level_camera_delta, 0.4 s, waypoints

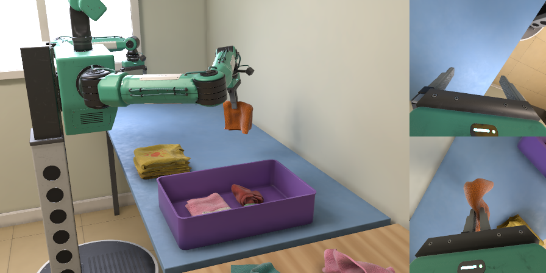R 116 484 1705, 17 98 7, -33 13 -93, 10. L -381 506 2240, -1 100 1, -84 0 -55, 110. Base. Camera 740, -1 34 94, 100 2 0

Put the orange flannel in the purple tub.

R581494393508530494496 L500500499 B500500500
